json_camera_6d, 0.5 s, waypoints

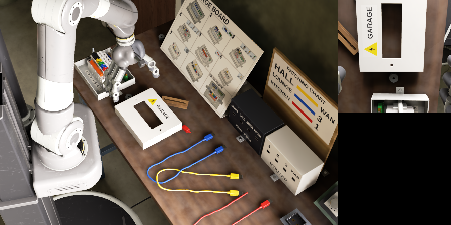R -123 -105 1828, 9 72 68, -86 41 -31, 150, tips 0 -87 176, 30 86 178, 0 86 178, -30 87 178. Camera 1521, 0 -62 -79
{"arm": {"position": [-0.123, -0.105, 1.828], "rotation": [0.506, 0.557, -0.658, -0.858, 0.406, -0.315], "gripper": 0.150, "thumb": [0.000, -0.087, 0.176], "index": [0.030, 0.086, 0.178], "middle": [0.000, 0.086, 0.178], "ring": [-0.030, 0.087, 0.178]}}

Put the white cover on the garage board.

{"arm": {"position": [-0.113, -0.097, 1.822], "rotation": [-0.030, 0.666, -0.745, -1.000, -0.022, 0.021], "gripper": 0.152, "thumb": [0.000, -0.107, 0.166], "index": [0.030, 0.105, 0.169], "middle": [0.000, 0.105, 0.169], "ring": [-0.030, 0.106, 0.169]}}
